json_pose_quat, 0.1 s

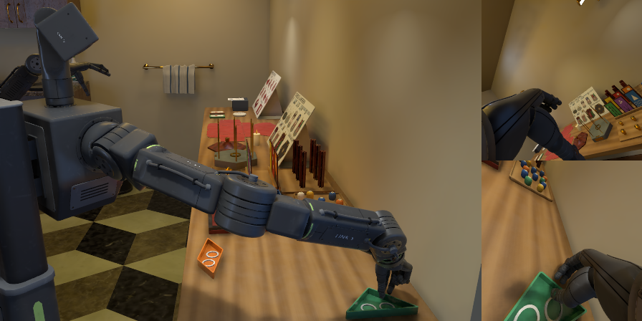R 429 -653 28, -7 0 -100, 100 4 -7, 14, tips 12 26 104, 20 52 105, 6 53 105, -8 34 55, -18 33 50. L 397 429 398, 61 -22 -76, -72 26 -64, 81, tips 13 10 103, 18 -89 104, 3 -90 105, -11 -90 102, -24 -88 86. Base. Camera -404 -968 606, 71 64 -31, 67 -74 0
{"right": {"position": [0.429, -0.653, 0.028], "rotation": [0.025, -0.691, -0.722, 0.024], "gripper": 0.014, "thumb": [0.012, 0.026, 0.104], "index": [0.020, 0.052, 0.105], "middle": [0.006, 0.053, 0.105], "ring": [-0.008, 0.034, 0.055], "little": [-0.018, 0.033, 0.050]}, "left": {"position": [0.397, 0.429, 0.398], "rotation": [0.197, -0.540, 0.769, -0.281], "gripper": 0.081, "thumb": [0.013, 0.010, 0.103], "index": [0.018, -0.089, 0.104], "middle": [0.003, -0.090, 0.105], "ring": [-0.011, -0.090, 0.102], "little": [-0.024, -0.088, 0.086]}, "base": [0.000, 0.000, 0.000]}

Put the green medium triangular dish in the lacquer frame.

{"right": {"position": [0.429, -0.653, 0.022], "rotation": [0.024, -0.691, -0.722, 0.025], "gripper": 0.006, "thumb": [0.012, 0.030, 0.104], "index": [0.020, 0.047, 0.105], "middle": [0.005, 0.048, 0.105], "little": [-0.018, 0.033, 0.049]}}
